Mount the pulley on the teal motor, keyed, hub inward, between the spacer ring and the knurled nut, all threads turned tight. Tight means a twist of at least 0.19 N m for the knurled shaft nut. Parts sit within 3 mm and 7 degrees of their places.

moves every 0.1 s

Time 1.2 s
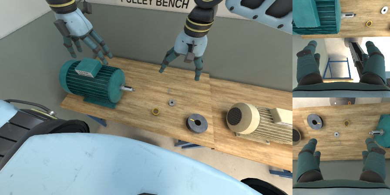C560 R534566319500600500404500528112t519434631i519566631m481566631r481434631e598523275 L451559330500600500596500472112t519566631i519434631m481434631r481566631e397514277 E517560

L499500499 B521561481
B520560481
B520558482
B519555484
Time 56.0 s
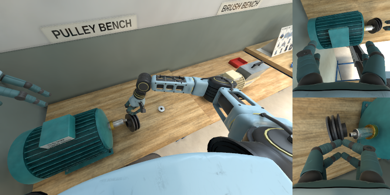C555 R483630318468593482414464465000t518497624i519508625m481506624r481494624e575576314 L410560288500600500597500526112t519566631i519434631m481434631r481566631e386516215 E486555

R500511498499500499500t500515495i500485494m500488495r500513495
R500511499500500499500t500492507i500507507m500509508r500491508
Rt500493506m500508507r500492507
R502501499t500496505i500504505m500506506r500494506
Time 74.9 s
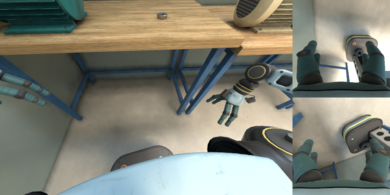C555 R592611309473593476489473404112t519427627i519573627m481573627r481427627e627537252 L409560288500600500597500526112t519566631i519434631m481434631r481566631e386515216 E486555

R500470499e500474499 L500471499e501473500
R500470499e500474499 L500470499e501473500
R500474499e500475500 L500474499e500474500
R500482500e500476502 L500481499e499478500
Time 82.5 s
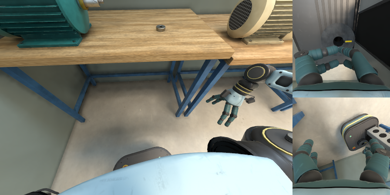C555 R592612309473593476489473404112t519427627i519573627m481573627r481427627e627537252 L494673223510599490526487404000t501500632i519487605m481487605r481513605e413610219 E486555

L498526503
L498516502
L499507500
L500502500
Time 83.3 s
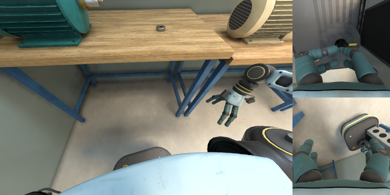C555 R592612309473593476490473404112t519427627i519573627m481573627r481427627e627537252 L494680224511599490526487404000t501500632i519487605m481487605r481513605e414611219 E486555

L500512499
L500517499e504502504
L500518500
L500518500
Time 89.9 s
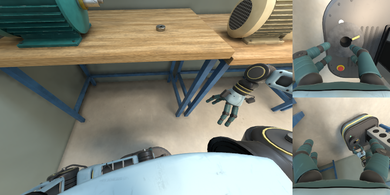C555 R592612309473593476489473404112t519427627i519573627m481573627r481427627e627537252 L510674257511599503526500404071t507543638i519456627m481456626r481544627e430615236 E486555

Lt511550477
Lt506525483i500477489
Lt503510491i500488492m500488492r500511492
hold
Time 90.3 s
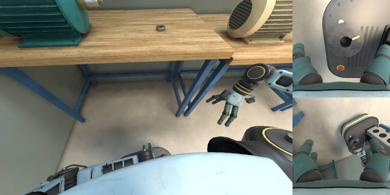C555 R592612309473593476489473404112t519427627i519573627m481573627r481427627e627537252 L510674257511599503526500404112t518593614i519410616m481412618r481590616e430615236 E486555

L500500499500502500500t501492505i500509505m500506503r500491505
L501501498500508501500t501487509i500513509m500512508r500487508
L502502497501516503500t500489507i500513508
L503503496501526504500t500495503i500505503m500505503r500495503e507497519
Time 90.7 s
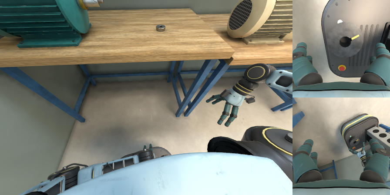C555 R592612309473593476489473404112t519427627i519573627m481573627r481427627e627537252 L510675256510599502518500402112t519582622i519417621m481418622r481582621e430615237 E486555

L503504495501533505500t500497501i500503501m500503501r500497501e509495523
L504504495501536506500i500502502r500499501e511495524
L504506495501536506500i500502501e513495522
L504509495500532505500
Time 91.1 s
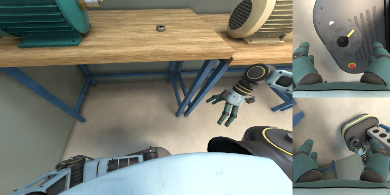C555 R592612309473593476489473404112t519427627i519573627m481573627r481427627e627537252 L511676255504600501477502403112t519579623i519420623m481421623r481579623e434614245 E486555

L503514496500526504500
L501520497500515503500
L500523498500507501500
L500524499
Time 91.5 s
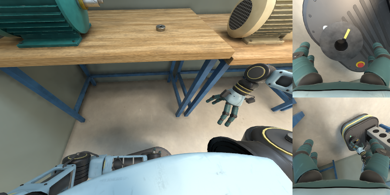C555 R592612309473593476489473404112t519427627i519573627m481573627r481427627e627537252 L512683254500600500455500411112t519579623i519421623m481421623r481579623e437613248 E486555

L500521500
L500514500
hold
hold
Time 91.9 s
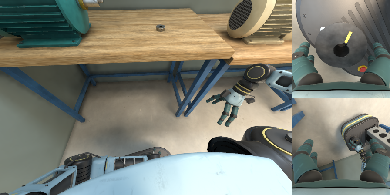C555 R592612309473593476489473404112t519427627i519573627m481573627r481427627e627537252 L512689254500600500454500411112t519579623i519421623m481421623r481579623e438614247 E486555

hold
Lt500493505i500508505m500506505r500491506
Lt500490507i500511507m500510507r500487508
Lt500489507i500511507m500511507r500487507
Lt500489505i500511505m500512505r500487504
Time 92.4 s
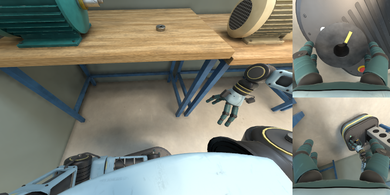C555 R592612309473593476489473404112t519427627i519573627m481573627r481427627e627537252 L512689254500600500455500411112t519571629i519429628m481428628r481569629e438614247 E486555

Lt500488503i500511503m500512503r500487502
Lt500501500i500508502m500511502r500502500
Lt500496502i500508503m500506503r500488504
Lt500486505i500522506m500520506r500473506
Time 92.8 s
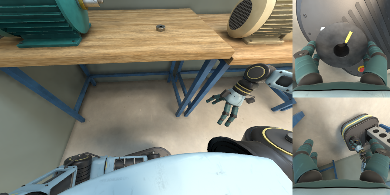C555 R592612309473593476489473404112t519427627i519573627m481573627r481427627e627537252 L512688254500600500455500411112t519569629i519434630m481435630r481567630e438614247 E486555

L499500499t500474506i500534506m500532506r500457504
Lt500475506i500537506m500536506r500457504
L499501500500497500500t499476505
L499501501500490500500i500538506
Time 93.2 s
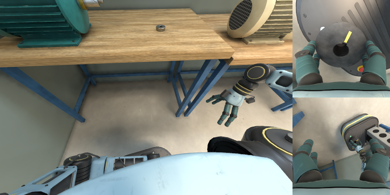C555 R592612309473593476489473404112t519427627i519573627m481573627r481427627e627537252 L512688254500600500455500410112t520565631i519434630m481435631r481564631e438614246 E486555

L499501502500480500500m500536505
L499502503500468500500
L498503504500459500500e502506484
L497503506500454501500
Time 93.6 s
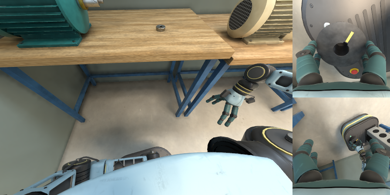C555 R592612309473593476490473404112t519427627i519573627m481573627r481427627e627537252 L512688254501600500484500401112t519565631i519435631m481436631r481564631e438615242 E486555

L496503506500453501500
L496503506500452501500
L495504506500452501500m501532504
L494504506500452501500e505504480
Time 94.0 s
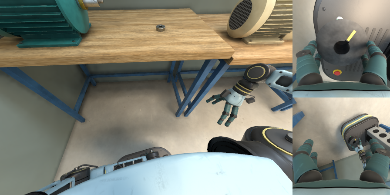C555 R592612309473593476489473404112t519427627i519573627m481573627r481427627e627537252 L511688255500600500538500408112t519567630i519435631m481440632r481562631e439617235 E486555

L497503508501452500500m500532504e506503482
L496503508501453501500
L495503508500457501500
L494503507500465501500
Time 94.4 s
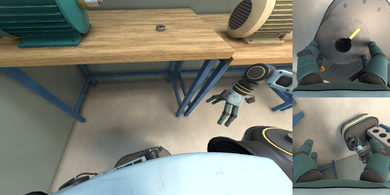C555 R592612309473593476490473404112t519427627i519573627m481573627r481427627e627537252 L512687257501600499580499440112t519570629i519437632m481445634r481563631e442618228 E486555

L494504506501474502500
Lm500526501
Li500530502r500463502
L500510500502497504500
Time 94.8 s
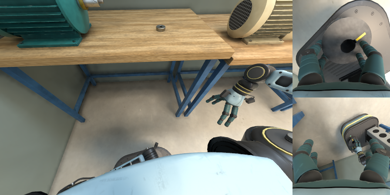C555 R592612309473593476490473404112t519427627i519573627m481573627r481427627e627537252 L510686258503600499591497459086t518552634i519450635m481456636r481548634e441618225 E486555

hold
hold
Li500522501m500516500r500477500
L500511497t500503500i500508501m500501500r500494501
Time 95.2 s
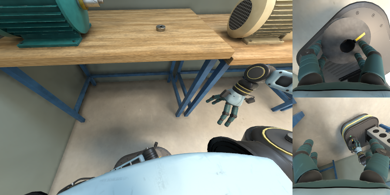C555 R592612309473593476489473404112t519427627i519573627m481573627r481427627e627537252 L510686259503600500592497460085t518550634i519449635m481455636r481545634e442618225 E486555

Lt500519494i500486495m500480494r500519496
Lt500526490i500475490m500469489r500532490
Lt501525489i500476489m500469487r500532488
Lt501517491i500481490m500480491r500523489
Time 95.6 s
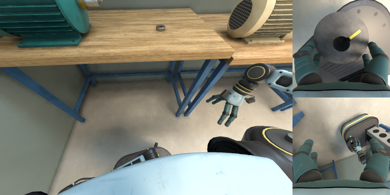C555 R592612309473593476489473404112t519427627i519573627m481573627r481427627e627537252 L510688258501600500592499460112t518573626i519428627m481431628r481570627e442618225 E486555

Lt500506497i500492495m500492496r500509496
Lt500499500i500499499r500501500
L500497500t500497502r500497502
L500490500t500497502i500503502r500497502
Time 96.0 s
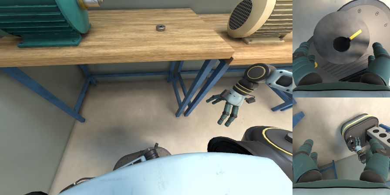C555 R592612309473593476489473404112t519427627i519573627m481573627r481427627e627537252 L510688258500600500592500460112t519578623i519421623m481423624r481579623e443618225 E486555

L500482500t500499501r500498501
L499475499e496499502
L499473499
L500476499
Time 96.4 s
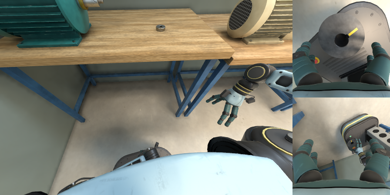C555 R592612309473593476490473404112t519427627i519573627m481573627r481427627e627537252 L510681258500600501592500460112t519577624i519423624m481423624r481577625e442618225 E486555

L500482500
L500490500
hold
L499499499
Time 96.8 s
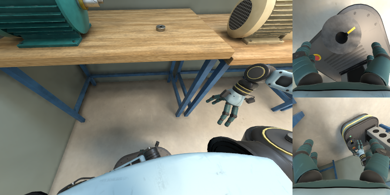C555 R592612309473593476490473404112t519427627i519573627m481573627r481427627e627537252 L510676258500600500592500460112t519577624i519423624m481423624r481577625e441618225 E486555

hold
hold
L498498499503504498500t500495503i500505503m500505503r500494503
L496495499507509495500
L493493499512515492500t500495503m500505503r500495503
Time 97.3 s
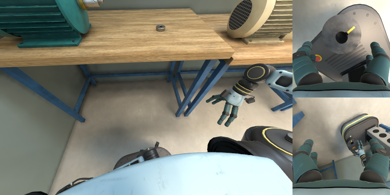C555 R592612309473593476490473404112t519427627i519573627m481573627r481427627e627537252 L510675258502600504590500456112t519574626i519426626m481425626r481574626e439618225 E486555

L491491498515519489500t500495503i500504503m500504503r500497503
L489490497516521488500i500504502m500504502r500497502
L488490497517522487500t500496503i500504503m500504503r500496503e451487497
L488492498516523485500t500496503i500505503m500505503r500494503e449483499
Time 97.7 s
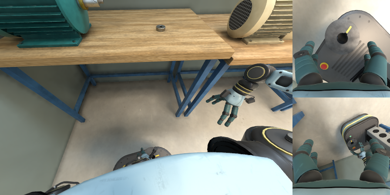C555 R592612309473593476490473404112t519427627i519573627m481573627r481427627e627537252 L507672258518596520577499436112t519569629i519430629m481430629r481570629e425615223 E486555

L488493498515523483500t500495501r500494502e449478500
L488494498514523482500t500493500i500505501m500506501r500494501e451475499
L487495498513522481500t500495500i500506501m500506501r500495501e454472500
L487497498513521480500t500495500r500495500e458471501
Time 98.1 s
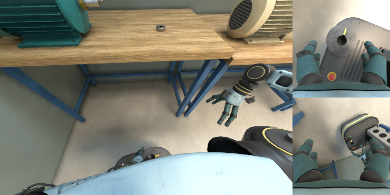C555 R592612309473593476490473404112t519427627i519573627m481573627r481427627e627537252 L503669258544586528555499417110t519562631i519436631m481436631r481563631e407607222 E486555

L486499499512519479500t500494500i500505500m500505500r500495500
L486502499512517476500i500504500m500505500
L485505499511515474500t500495500i500504500r500496500
L484507499511512472500t500495500i500504500m500505500r500496500
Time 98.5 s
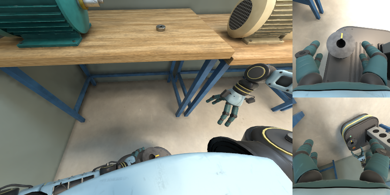C555 R592612309473593476490473404112t519427627i519573627m481573627r481427627e627537252 L499669257570566527536500407099t519556631i519441631m481441631r481558631e396598222 E486555

L484509499510509471500t500494500i500504500m500505500r500496500
L485510498509506471500t500495500i500504500r500496500
L486511498508503473500t500495500i500504500m500504500r500496500
L489509498506501478500t500494500i500504500m500504500r500496500
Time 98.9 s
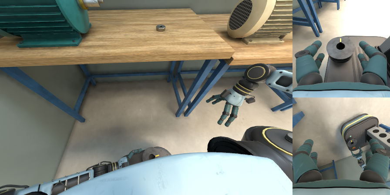C555 R592612309473593476489473404112t519427627i519573627m481573627r481427627e627537252 L494672257590535526527500404088t519550631i519446631m481446631r481554631e396598222 E486555

L492506498504500484500i500504500m500504500r500496500
L496503499503500491500t500495500i500504500m500504500r500496500
Lt500495500i500504500m500504500r500496500
L500500500t500495500i500504500m500504500r500496500
